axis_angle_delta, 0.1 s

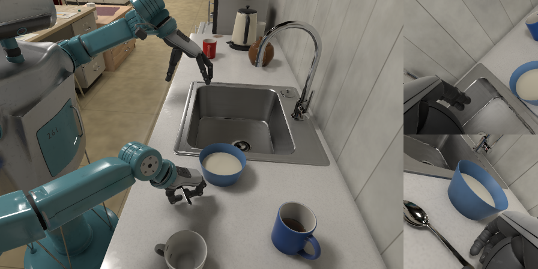R 591 -196 9, 0 0 -100, 87 49 0, 10, tips 18 29 106, 17 65 108, 6 44 74. L 564 67 229, 0 0 -100, -100 0 0, 96, tips 15 12 123, 21 -106 124, 4 -106 125. Camera 651 -619 560, -5 79 -61, 100 8 3

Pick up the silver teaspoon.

right position: 0.3 0.3 0.1; rotation: 0.00 0.00 -1.00 0.5; gripper: 1.0; thumb: 0.0 0.1 -0.1; index: 0.0 0.0 0.0; middle: 0.0 -0.1 0.0
left position: 0.0 0.0 0.0
